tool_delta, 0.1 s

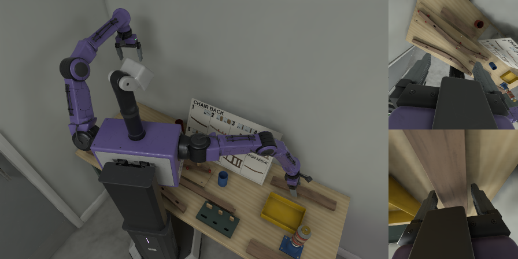R 547 1355 709, 33 93 -18, 47 0 88, 75. L -350 755 1156, 0 100 0, 99 0 -14, 94. Base. Camera 1381, -2 76 65, 100 3 0

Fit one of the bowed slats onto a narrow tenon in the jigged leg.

R501500500500500500500 L500500500 B500500500
